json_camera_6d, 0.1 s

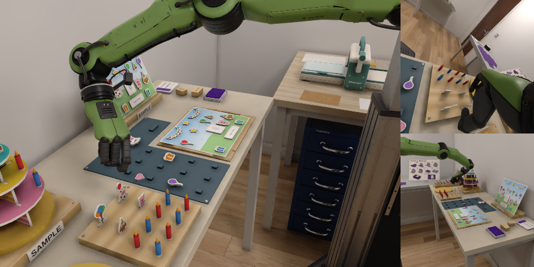R -177 69 695, -11 92 37, 54 37 -75, 26, tips 16 18 107, 16 75 107, 7 43 74, -10 40 66. Base. Camera 522, -1 -86 -51
{"arm": {"position": [-0.177, 0.069, 0.695], "rotation": [0.833, -0.122, 0.539, 0.542, 0.370, -0.754], "gripper": 0.026, "thumb": [0.016, 0.018, 0.107], "index": [0.016, 0.075, 0.107], "middle": [0.007, 0.043, 0.074], "ring": [-0.010, 0.040, 0.066]}, "base": [0.000, 0.000, 0.000]}

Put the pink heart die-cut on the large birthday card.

{"arm": {"position": [-0.176, 0.066, 0.699], "rotation": [0.834, -0.116, 0.540, 0.541, 0.367, -0.757], "gripper": 0.026, "thumb": [0.016, 0.018, 0.107], "index": [0.016, 0.075, 0.107], "middle": [0.007, 0.044, 0.073], "ring": [-0.010, 0.040, 0.065]}, "base": [-0.048, 0.000, 0.001]}
